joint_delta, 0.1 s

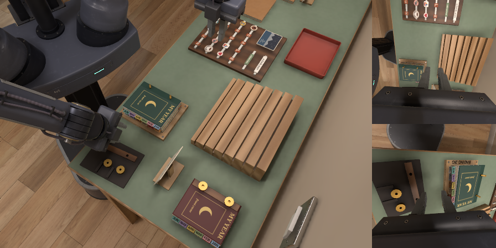R joints -4 55 17 108 -19 30 5, 378 15 882, -18 37 -91, -45 79 41, 34. L joints 11 7 -2 106 -21 65 -70, 382 346 1090, 0 0 -100, 91 41 0, 18. Torso joints 584. Base. Camera 827 -42 1654, -41 26 -87, 56 83 -1

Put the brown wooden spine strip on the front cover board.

R397490419508439492592500 L500499500498501503499500 T498 B500500500
